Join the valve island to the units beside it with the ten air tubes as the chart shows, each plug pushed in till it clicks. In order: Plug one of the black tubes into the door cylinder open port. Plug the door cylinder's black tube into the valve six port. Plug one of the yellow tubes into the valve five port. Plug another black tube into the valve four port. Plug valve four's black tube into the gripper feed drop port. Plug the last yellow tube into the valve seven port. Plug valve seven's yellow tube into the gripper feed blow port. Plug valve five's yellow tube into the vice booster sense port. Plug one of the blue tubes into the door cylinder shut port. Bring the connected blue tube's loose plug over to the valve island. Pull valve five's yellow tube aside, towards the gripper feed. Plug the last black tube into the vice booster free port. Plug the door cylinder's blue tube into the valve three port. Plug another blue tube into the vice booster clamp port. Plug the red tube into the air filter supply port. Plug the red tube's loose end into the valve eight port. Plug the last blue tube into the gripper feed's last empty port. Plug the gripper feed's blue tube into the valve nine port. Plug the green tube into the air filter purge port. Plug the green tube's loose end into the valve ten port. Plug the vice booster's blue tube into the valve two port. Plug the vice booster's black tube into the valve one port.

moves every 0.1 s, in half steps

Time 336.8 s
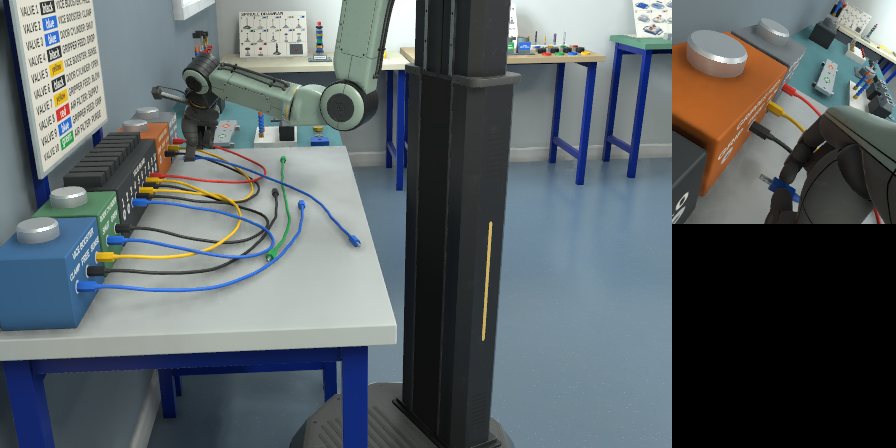C520 R409615672483599497492501600001t523540629i525566631m508555575r486552567e505570611

R453500499499496502500t502511495i502490494
R470500498t502510496i502491495
R489500499i501491495
hold
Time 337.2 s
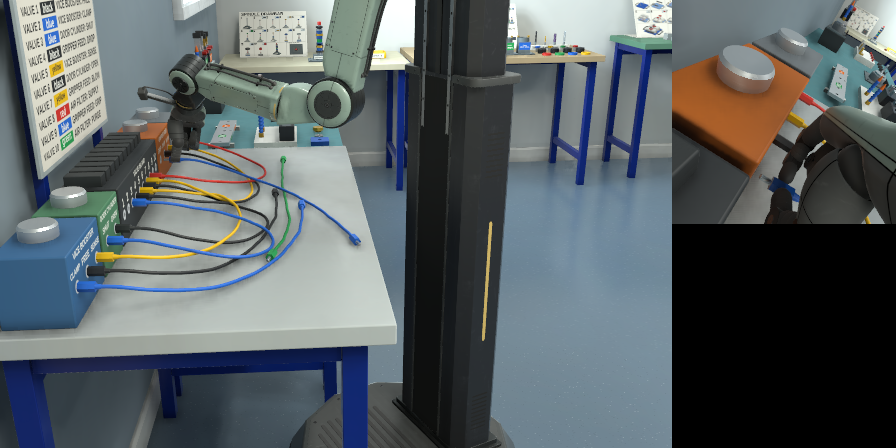C520 R402615671483598496490502599001t524540629i526567631m508555575r486552567e499569613

hold
hold
hold
R496500500
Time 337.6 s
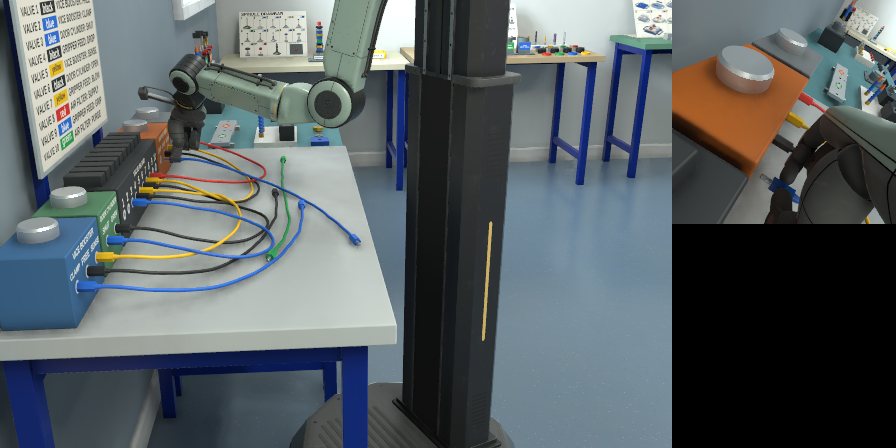C520 R402615671483598496490502599001t524540629i525566631m508555575r486552567e500569613

R491498500
R488498501
R487500500
R487500498
